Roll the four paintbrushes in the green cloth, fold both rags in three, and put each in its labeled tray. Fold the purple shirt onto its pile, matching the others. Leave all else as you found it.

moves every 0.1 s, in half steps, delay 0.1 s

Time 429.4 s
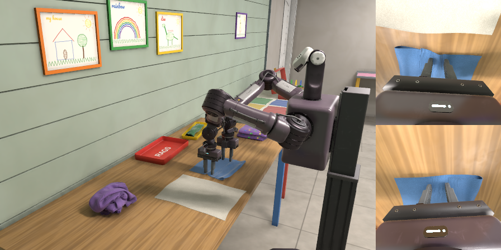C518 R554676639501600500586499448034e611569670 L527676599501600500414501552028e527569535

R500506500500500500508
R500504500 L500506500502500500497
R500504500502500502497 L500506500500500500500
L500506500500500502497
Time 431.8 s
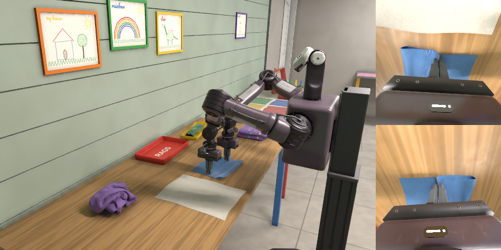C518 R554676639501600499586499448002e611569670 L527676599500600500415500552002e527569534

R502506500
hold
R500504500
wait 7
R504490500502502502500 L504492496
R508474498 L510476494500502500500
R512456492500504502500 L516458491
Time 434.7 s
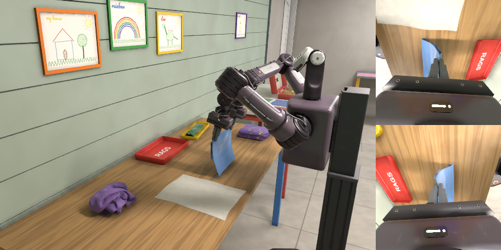C518 R555629638478597513584525452002e632547668 L531629596479597512416476548002e539546515

R478458513506500510500e509480484 L478456513506500512500e524474501
R482466511506498508500e509478482 L482464511504500508500
R488474508504498506500e507484486 L488474506504498506500
R494484504502500504500e504492494 L494486502
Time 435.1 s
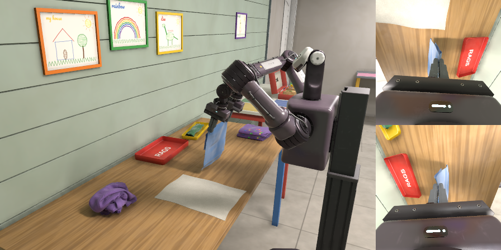C518 R550619641471594517582533454002e635542665 L526620600472595516417467546002e544541515

R498494500 L500494500500500502500
hold
hold
hold
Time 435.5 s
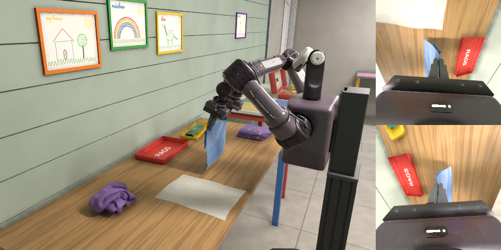C518 R549618642470594517582535454002e635541664 L525618600470594516418466545002e544540515

hold
hold
hold
hold
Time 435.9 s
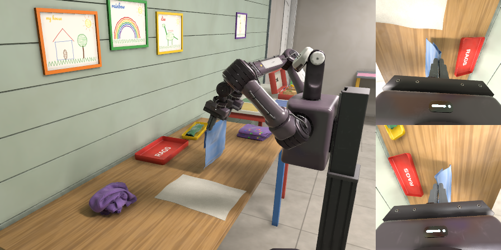C518 R549618642470594517582535454002e635541664 L525618600470594516418466545002e544540515

hold
hold
hold
hold
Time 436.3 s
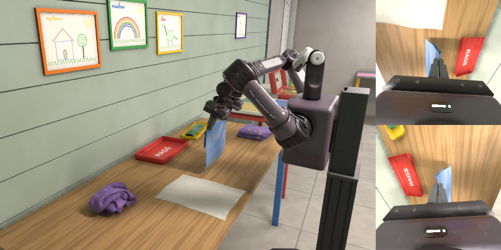C518 R549618642470594517582535454002e635541664 L525618600470594516418466545002e544540515

hold
hold
hold
hold
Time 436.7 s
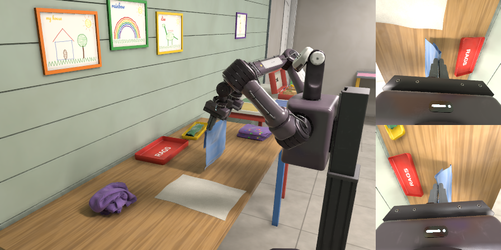C518 R549618642470594517582535454002e635541664 L525618600470594516418466545002e544540515

hold
R488496506500498500500 L490496506
R475492517 L477492515500498502500
R461492525500496502500 L465490523502496502500
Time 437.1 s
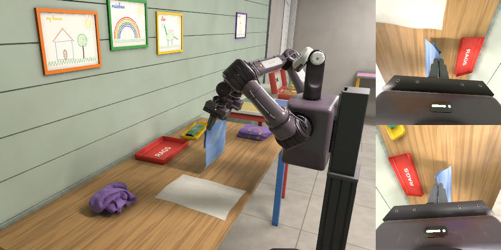C518 R548617643470594517582535455002e635541664 L524618601470594517418466545002e544540515

R453490530 L459488528502496502500
R451488532502496502500 L457488528500496502500
R451486530502494502500e471500485 L459486528500496502500
R451486530500494502500e469502485 L459486528502496502500
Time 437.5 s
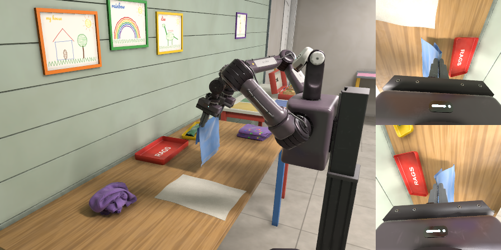C518 R537615649468593517583536457002e630542662 L515615606468594516417465543002e544541521

R451486530500496504500e467504485 L459486526502496502500
R455488528502496502500 L461488525502496504500
R461490525502496502500 L467488523
R469490521 L475490517502498502500
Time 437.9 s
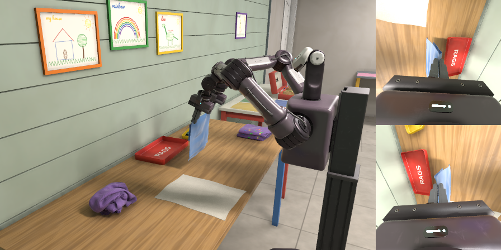C518 R526613656467593516584536460002e624542659 L506613613467593516416463540002e544541528

R479492515500498502500 L480492513e505500524
R490494506 L490494504500498502500
L500496500
R502498498
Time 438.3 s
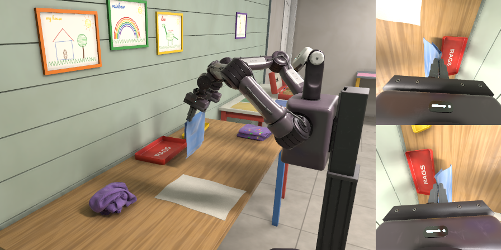C518 R521612659466593515585537462002e620543657 L501612616466593516416463539002e545541532

L502498498
hold
hold
hold
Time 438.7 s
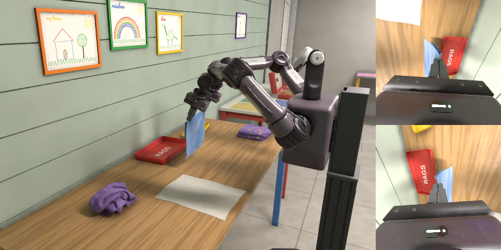C518 R521612659466593515584537462002e620543657 L501611616466593516416462538002e545541532

B501500500
B507499500
B516498500
B526497500
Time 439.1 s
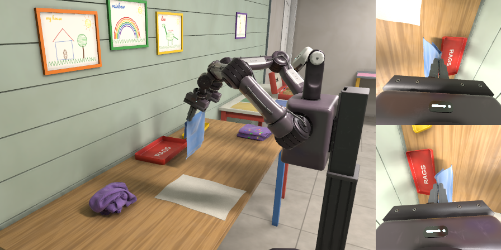C518 R520611660466593515584538462002e619543658 L501611616465592516416462538002e544541533

B534496500
B540495500
B542495500
B541496500
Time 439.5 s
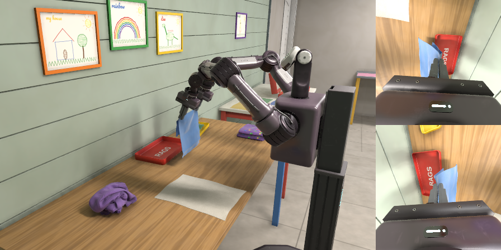C518 R508612669466593515585537462002e608544667 L489612625466593516416462538002e533541542

B538496499
B533496499
B525497500
B515498500
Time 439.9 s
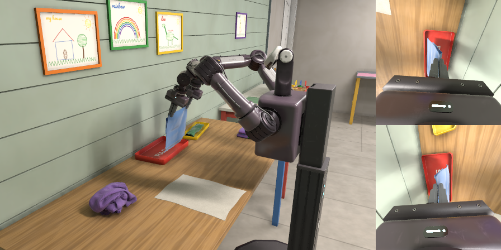C518 R495612679466593515584537462002e595543677 L475612636466593516416462539002e520541552

hold
hold
hold
hold
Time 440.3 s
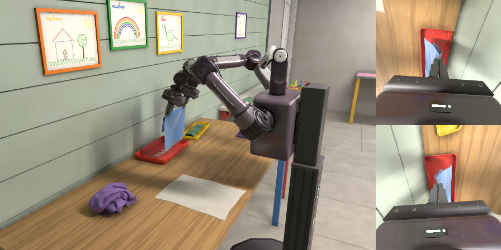C518 R493611682466593515584537462002e592543680 L473611638466593516416462539002e517541554

hold
hold
hold
hold
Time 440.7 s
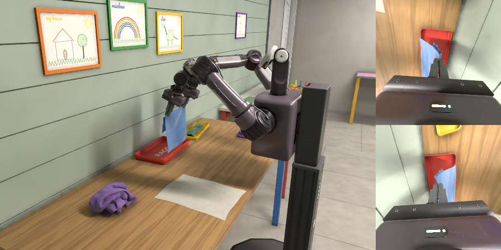C518 R492612682466593515584537462002e592543679 L472612638466593516416462539002e517541555

hold
hold
hold
hold
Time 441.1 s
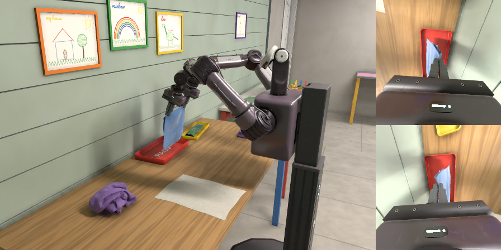C518 R493611682466593515584537462002e592543680 L473611638466593516416462539002e517541555

hold
hold
hold
hold
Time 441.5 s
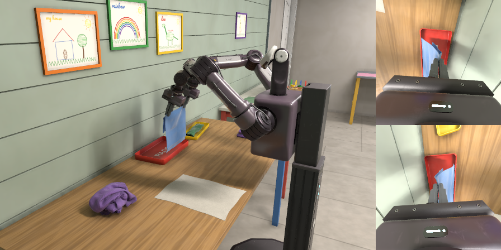C518 R493612682466593515584537462002e592543680 L473611638466593516416462539002e517541555

hold
hold
hold
R500508498 L500508498
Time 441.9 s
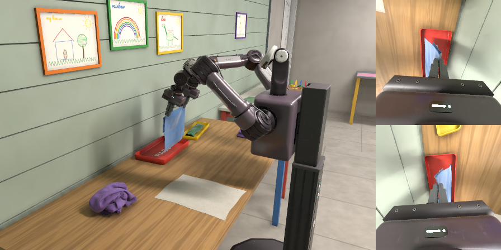C518 R493612682466593515584537462002e592543680 L473611638466593516416462539002e517541555

R498518498 L498518498
R498528500 L496528500
R496534502 L496534500
R494536502 L494536500
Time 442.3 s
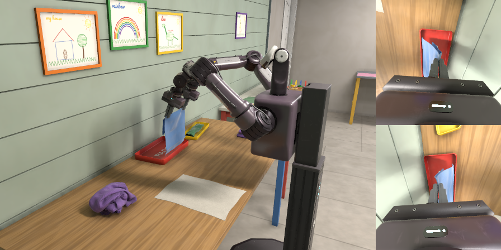C518 R492615682466593515584537462002e591545680 L472615638466593516416462539002e515543555

R490534502 L492534502
R484530505 L486530507
R478524509 L478524509
R476520511 L474522509
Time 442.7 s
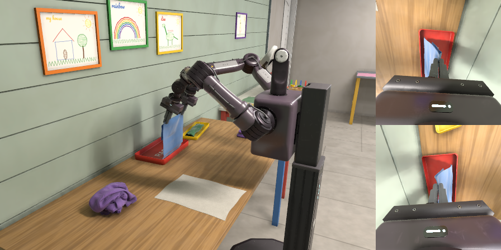C518 R489623683466593515584537461002e587549682 L469623639466593516416462539002e512546556

R474518511 L474520511
R474520511 L474520513
R476522511 L474520511
R476522511 L476522509
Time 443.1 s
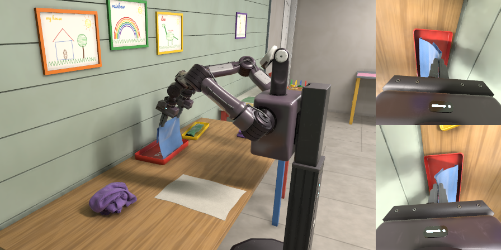C518 R483628685466593515584537461002e582552680 L463628642466593516416462539002e511550560

R478524511e470532495 L478524509
R478526509e470534495 L478524511e489532524
R478526509 L478526511e487534524
R478524511 L478526509
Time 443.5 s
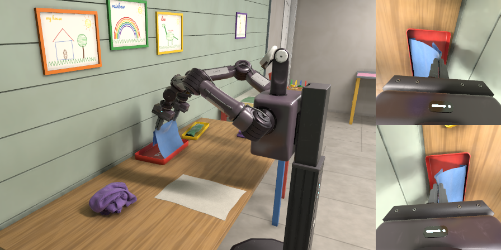C518 R478634688466593515585537461002e576558679 L458634644466593516416462539002e509555564

R480524509 L478526509
R480524509 L480524509
R478526509e470544489 L480524509e491540526
R480526511 L478526509
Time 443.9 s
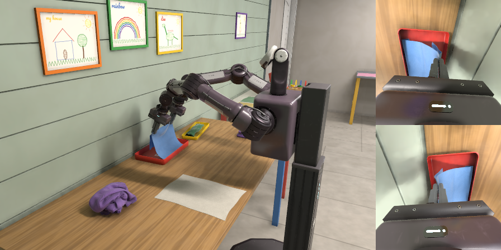C518 R472640690466593515584537462002e571563677 L452640647466593515416462539002e507560568

R478526511 L478528509
R478524509 L478524509
R480524507 L480524509
R482522509e469546475 L482522509e499542530
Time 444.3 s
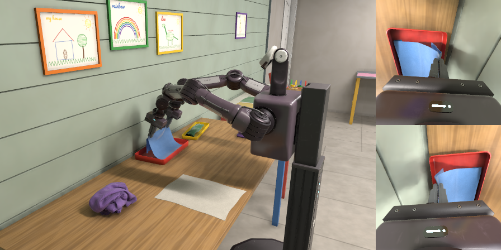C518 R467646693466593515585537461002e566570674 L447646649466593515416462539002e506567573

R486520509e471548473 L484520507e499540528
R488518506 L486518505
R494512504 L490510502
R500504500 L498504500
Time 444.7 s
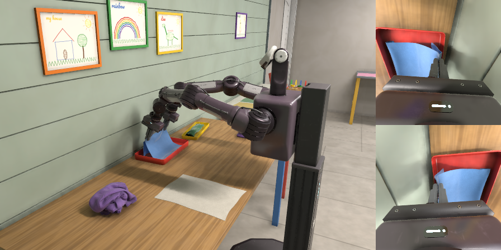C518 R462651695466593515585537462002e561578669 L443651651466593515416462539002e506573577

R504500498
L504498498
hold
L502498498
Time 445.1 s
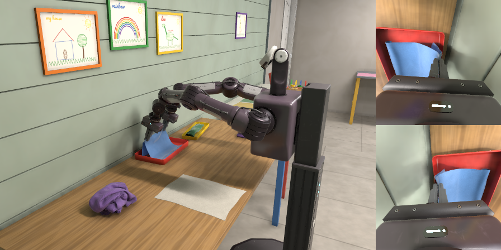C518 R462652695466593515584537462002e560579668 L442651651466593516416462539002e506574577

hold
R508498498
R510498498
hold
hold
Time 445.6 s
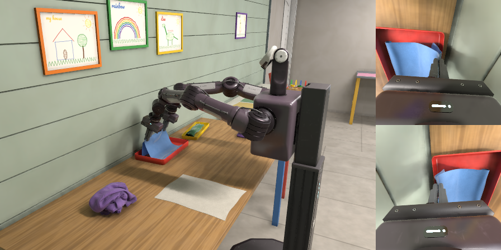C518 R462652695466593515584537462002e561579669 L442652651466593516416462539002e506574577

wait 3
R504494500 L500494498
R500488500502500502500 L498488500
R496484502 L496482502502500502500
R496480502502500504500 L494480502502500504500
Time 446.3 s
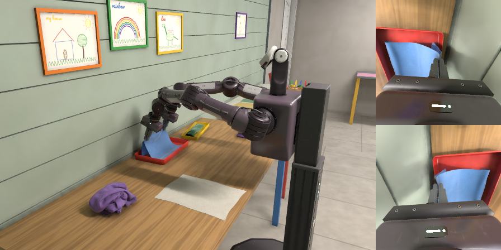C518 R461650695465592516584538462002e561579669 L441650652466593516416462539002e506574578

R496480502 L492480502502500504500
R496480504502500504500 L492480502500500504500
R496482502 L492480502500500504500
R498482502500500504500 L494482502502500504500
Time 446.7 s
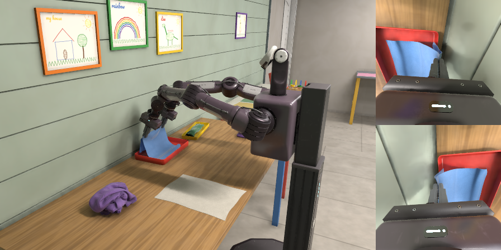C518 R459646696463591517583540462002e559578666 L439646653463592517417460538002e507573579

R500486500 L498486500
R502490502502500502500 L498488498e503518514
R504494498
hold
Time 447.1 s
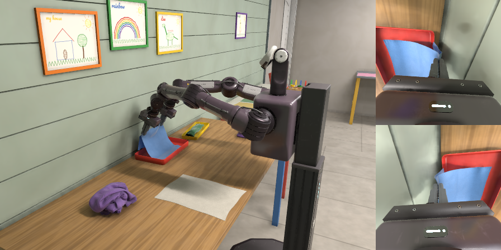C518 R458643697462591517583542463002e559578665 L437643654462591518418458538002e508573580

hold
hold
hold
hold
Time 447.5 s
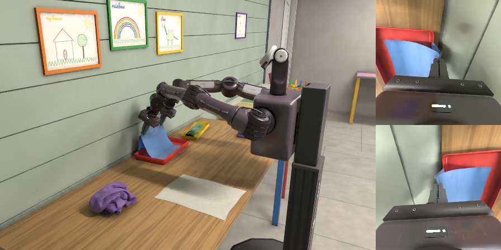C518 R457643697462591518583542463002e559578665 L437643653462591517418458538002e508574580

R508500500 L506498498
hold
L506498496
hold
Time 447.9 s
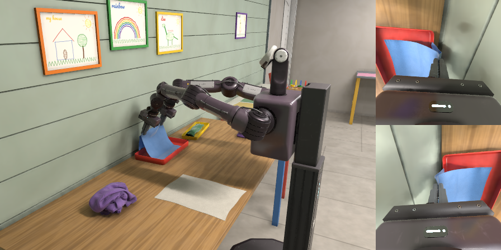C518 R457643697462591518583542463002e559578665 L438643654462591517418458538002e508573580

hold
hold
hold
R510508498 L506508496
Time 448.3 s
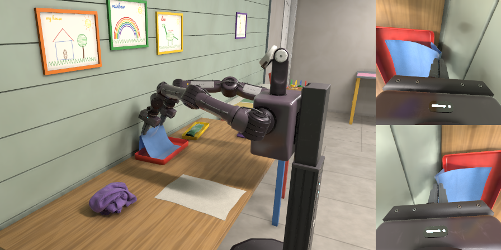C518 R458643697462591518583542463002e559578665 L438643653462591517418458538002e507573579

R514518495 L510516496
R516526493 L512526494
R518530493 L514530491
R520532491 L516530489
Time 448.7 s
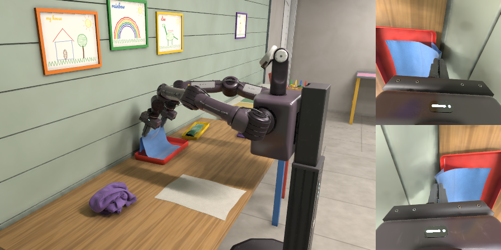C518 R459647697462591518583542463002e560578668 L439647653462591517418458538002e506574578

R524528489 L520528489502500502500
R528520487500500502500 L526520487502498504500
R532510487502500506500 L531512485502500504500
R535508485502500506500 L533506485502500504500
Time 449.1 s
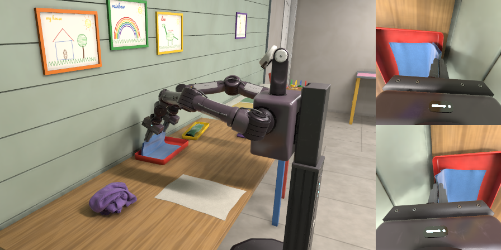C518 R463653695461590518582543463002e565577676 L442653651460590518418457537002e503575573

R533508485500500504500 L533506485502500504500
R531510485500500504500 L531510485502500504500
R529512485502500506500 L529514485502500506500
R529516485502500506500e519498519 L530516487502500506500
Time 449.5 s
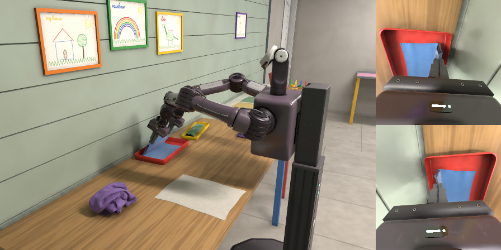C518 R470655692458589519581546463002e572575685 L449655648458588519419453536002e500573566

R530518487502500504500 L528518487502500504500e498500490
R528520489502500504500 L525520485502500504500
R524522489502500504500 L524522487502500506500
R522524489502500504500 L522526489502500504500
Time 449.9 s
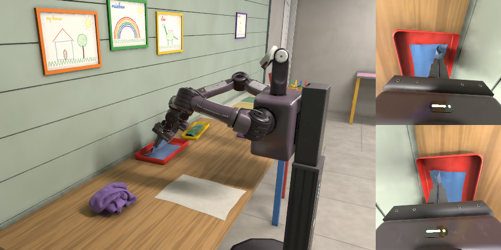C518 R476660689454586521579550464002e577575689 L455659645454586521421450536002e499573562

R520526491502500506500 L520528489502500504500
R518528491502500506500 L518528491502500506500
R518530493504500506500 L516528493502500506500
R514528493 L514528493502500504500
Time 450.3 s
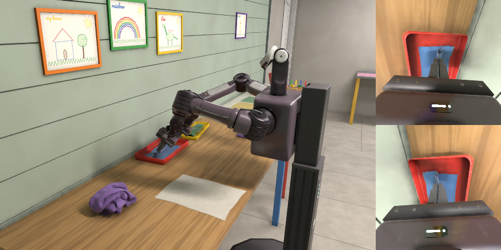C518 R480666687451584522577554465002e580577693 L459665643451584522423446535002e498575560

R510524496502500504500 L510526494502500504500
R506520496 L506520496502500504500
R506516496500500502500 L506514498
R504506498 L506508498
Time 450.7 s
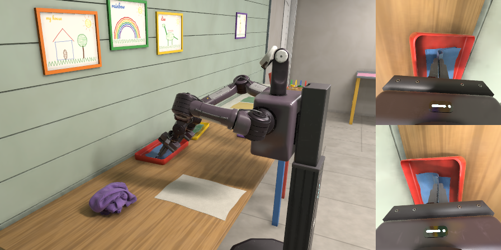C518 R482672686449583524575556466002e580580694 L461671643448582523425443534002e497578560

L504500498500500502500
R502498498 L502498498
hold
hold
